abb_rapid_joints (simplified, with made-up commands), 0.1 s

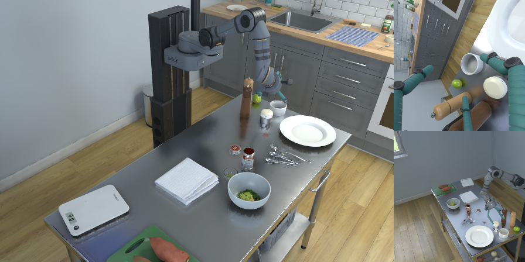R joints 9 0 52 112 41 66 29, 517 138 146, -14 75 -65, 92 -15 -36, 128. Torso joints 924. Base. Camera 1238 -1334 1009, -53 63 -57, 76 65 1
MoveAbsJ [9.0,0.5,51.7,111.7,40.7,66.3,29.5], v10, fine, tool0;
g_MoveTo 128.0;
Set_torso [923.8];
Set_base [0.0,0.0,0.0];

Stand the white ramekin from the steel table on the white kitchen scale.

MoveAbsJ [7.4,0.9,55.8,111.5,44.8,63.6,27.4], v200, fine, tool0;
